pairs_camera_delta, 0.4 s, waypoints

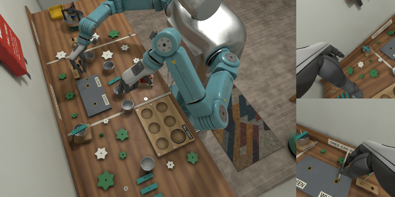R -341 -147 1082, 20 79 58, -90 38 -20, 0, tips 15 39 124, 16 54 126, 6 43 71. L -46 -36 731, 0 49 87, 90 -38 21, 72, tips 15 12 123, 16 -106 124, 6 -44 75. Base. Camera 1017, 0 -49 -87

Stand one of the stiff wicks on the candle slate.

R: position x=+32 y=+90 z=-18 rotation rx=-0.1 ry=+0.0 rz=+0.0 thumb thumb_x=+0 thumb_y=+4 thumb_z=-1 index index_x=+0 index_y=-3 index_z=-1 middle middle_x=+0 middle_y=+0 middle_z=+0 | L: position x=+0 y=+0 z=+0 grip=-1 thumb thumb_x=+0 thumb_y=+0 thumb_z=+0 index index_x=+0 index_y=+0 index_z=+0 middle middle_x=+0 middle_y=+1 middle_z=+1 | base forward=+0 left=+0 turn_left=+0.0
